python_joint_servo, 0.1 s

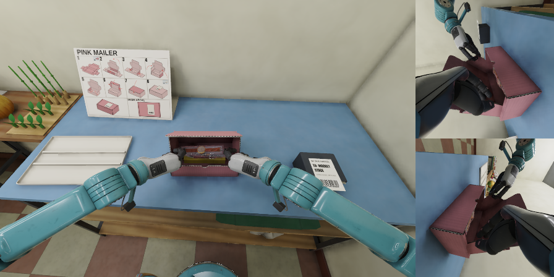R joints 21 42 -46 127 9 -37 -28, 472 -96 115, 82 0 -57, 11 98 16, 7, tips 14 30 124, 20 47 124, 4 57 122. L joints 22 46 -46 127 10 -34 -26, 473 113 115, 82 0 -57, -11 98 -16, 8, tips 15 -31 124, 21 -52 124, 4 -56 122. Torso joints 282. Base. Head 0 50. Camera 156 0 573, 64 0 -77, 0 -100 0
right.servo_j([0.373, 0.727, -0.805, 2.216, 0.154, -0.644, -0.493])
right.gripper.move(0.007)
right.move_thumb(0.014, 0.030, 0.124)
right.move_index(0.020, 0.047, 0.124)
right.move_middle(0.004, 0.057, 0.122)
left.servo_j([0.381, 0.806, -0.809, 2.220, 0.173, -0.586, -0.454])
left.gripper.move(0.008)
left.move_thumb(0.015, -0.031, 0.124)
left.move_index(0.021, -0.052, 0.124)
left.move_middle(0.004, -0.056, 0.122)
torso.move(0.282)
base.move(0.000, 0.000, 0.000)
head.move(0.000, 0.871)

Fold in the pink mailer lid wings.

right.servo_j([0.503, 0.896, -0.851, 2.302, 0.429, -0.715, -0.526])
right.gripper.move(0.039)
right.move_thumb(0.016, 0.015, 0.124)
right.move_index(0.021, 0.073, 0.125)
right.move_middle(0.004, 0.073, 0.124)
left.servo_j([0.524, 0.984, -0.880, 2.300, 0.450, -0.634, -0.496])
left.gripper.move(0.038)
left.move_thumb(0.016, -0.015, 0.124)
left.move_index(0.021, -0.073, 0.125)
left.move_middle(0.004, -0.072, 0.125)
head.move(0.002, 0.870)
